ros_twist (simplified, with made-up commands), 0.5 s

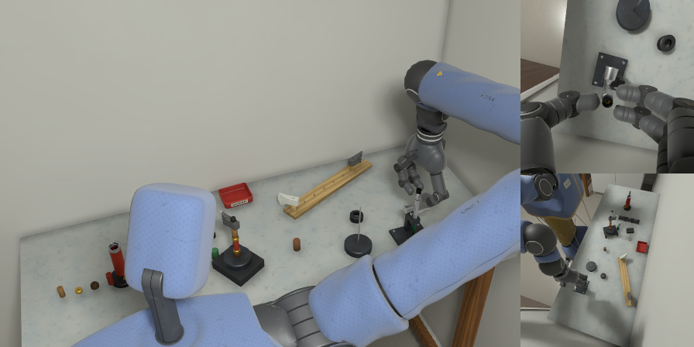R 448 -688 152, 1 1 -100, 99 17 1, 18, tips 0 -21 158, 15 20 160, -15 19 160. Base. Camera -548 7 1211, 74 -21 -64, -32 -95 -5

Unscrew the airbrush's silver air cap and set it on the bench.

twist: {linear: {x: -0.011, y: 0.003, z: -0.002}, angular: {x: 0.00, y: 0.00, z: -1.64}}
gripper: {position: 0.006}
thumb: {thumb_x: 0.000, thumb_y: 0.012, thumb_z: 0.000}
index: {index_x: 0.000, index_y: -0.015, index_z: 0.000}
middle: {middle_x: 0.000, middle_y: -0.013, middle_z: 0.001}
cmd_vel: {linear: {x: 0.000, y: 0.000}, angular: {z: 0.000}}
